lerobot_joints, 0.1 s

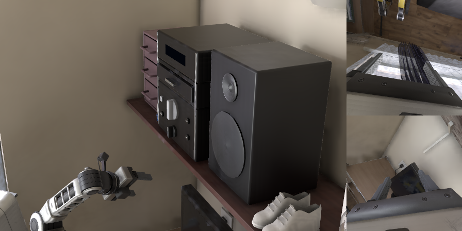R joints 103 -16 19 123 85 101 -103, 241 -434 415, 36 -82 -44, -37 -56 75, 74. L joints 166 17 -147 60 -24 115 -160, 376 222 421, 0 0 -100, 0 100 0, 110. Torso joints 312. Camera -1048 -1 1208, 85 -36 -38, -39 -92 0
{"right_j1.pos": 102.6, "right_j2.pos": -15.9, "right_j3.pos": 18.5, "right_j4.pos": 122.7, "right_j5.pos": 84.5, "right_j6.pos": 100.6, "right_j7.pos": -103.1, "right_grip.pos": 67, "left_j1.pos": 166.2, "left_j2.pos": 17.3, "left_j3.pos": -146.7, "left_j4.pos": 60.2, "left_j5.pos": -24.3, "left_j6.pos": 115.1, "left_j7.pos": -160.2, "left_grip.pos": 100, "t1.pos": 312.1}

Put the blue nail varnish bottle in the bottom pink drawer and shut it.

{"right_j1.pos": 97.4, "right_j2.pos": -14.7, "right_j3.pos": 16.2, "right_j4.pos": 114.8, "right_j5.pos": 88.2, "right_j6.pos": 99.8, "right_j7.pos": -99.0, "right_grip.pos": 60, "left_j1.pos": 166.1, "left_j2.pos": 17.2, "left_j3.pos": -146.7, "left_j4.pos": 59.9, "left_j5.pos": -24.3, "left_j6.pos": 115.3, "left_j7.pos": -160.2, "left_grip.pos": 100, "t1.pos": 311.4}
